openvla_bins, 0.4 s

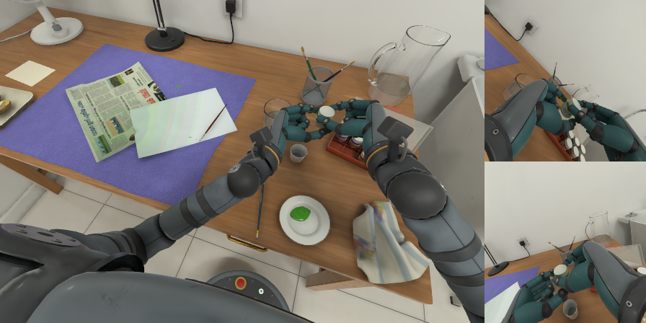R 184 -99 457, -57 -30 77, 65 -73 19, 15, tips 22 26 125, 15 66 126, 7 45 62, -10 43 56, -22 41 51. L 169 -90 476, 97 -16 16, 22 83 -51, 25, tips 15 -19 124, 15 -75 125, 7 -43 74, -10 -40 66, -22 -39 59. Camera 1279, 0 -53 -85

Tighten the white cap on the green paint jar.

128 128 128 128 128 126 2 128 128 128 128 128 128 128 128 128 128 128 128 128 128 128 128 128 128 128 128 128 66 128 128 128 128 128 128 128 128 128 128 128 128 128 128 128
